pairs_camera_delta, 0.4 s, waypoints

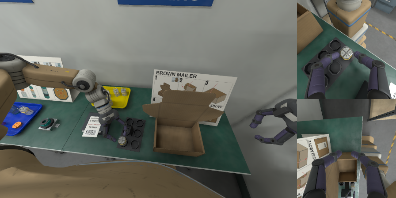R 380 112 347, 0 61 79, -21 77 -60, 24, tips 0 -21 146, 0 20 147. L -146 188 501, 36 90 27, -83 43 -35, 37, tips 0 28 145, 0 -26 146. Base. Head 12 52. Camera 590, 0 -61 -79

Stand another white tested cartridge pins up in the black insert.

R: position x=+0 y=+0 z=+0 grip=+1 thumb thumb_x=+0 thumb_y=+0 thumb_z=+0 index index_x=+0 index_y=+0 index_z=+0 | L: position x=-85 y=-113 z=+50 rotation rx=+11.4 ry=-1.8 rz=+7.3 grip=+8 thumb thumb_x=+0 thumb_y=+4 thumb_z=+1 index index_x=+0 index_y=-5 index_z=+1 | base forward=+0 left=+0 turn_left=+0.0 | head pan=-0.1 tilt=-0.1
